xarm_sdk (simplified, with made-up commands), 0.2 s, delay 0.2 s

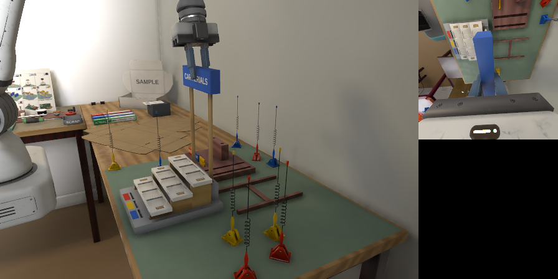R 537 -212 346, -3 -25 -97, 99 -10 0, 25. Base. Camera 159 -866 431, 50 80 -33, 85 -53 -1
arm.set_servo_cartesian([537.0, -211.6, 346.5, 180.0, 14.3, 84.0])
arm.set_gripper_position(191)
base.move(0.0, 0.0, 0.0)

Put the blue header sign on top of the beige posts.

arm.set_servo_cartesian([536.8, -211.8, 346.3, 179.9, 14.3, 84.0])
arm.set_gripper_position(276)
base.move(-0.1, 0.0, 0.0)
